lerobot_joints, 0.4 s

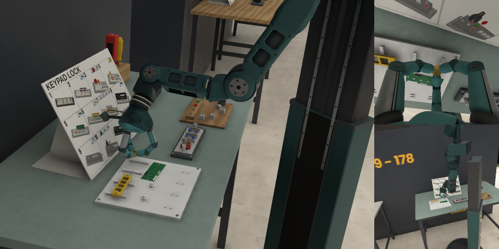R joints 57 19 71 39 -82 101, 369 -320 38, 0 0 -100, -94 -33 0, 14, tips 0 -15 135, 13 8 135, -13 8 135. Torso joints 817. Base. Camera 1160 766 744, -62 -68 -40, -76 64 9
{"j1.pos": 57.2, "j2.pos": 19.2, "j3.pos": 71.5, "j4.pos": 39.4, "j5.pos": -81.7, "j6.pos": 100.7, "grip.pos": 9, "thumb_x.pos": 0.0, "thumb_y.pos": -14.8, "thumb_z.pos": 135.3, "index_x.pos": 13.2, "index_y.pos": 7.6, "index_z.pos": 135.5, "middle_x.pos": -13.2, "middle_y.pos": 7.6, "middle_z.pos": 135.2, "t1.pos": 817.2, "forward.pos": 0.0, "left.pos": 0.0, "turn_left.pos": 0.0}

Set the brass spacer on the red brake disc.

{"j1.pos": 69.4, "j2.pos": 9.6, "j3.pos": 90.0, "j4.pos": 39.2, "j5.pos": -91.0, "j6.pos": 104.0, "grip.pos": 0, "thumb_x.pos": 0.0, "thumb_y.pos": -11.7, "thumb_z.pos": 133.5, "index_x.pos": 8.1, "index_y.pos": 4.1, "index_z.pos": 131.9, "middle_x.pos": -8.2, "middle_y.pos": 5.2, "middle_z.pos": 132.2, "t1.pos": 817.2, "forward.pos": -0.2, "left.pos": 0.0, "turn_left.pos": 0.0}
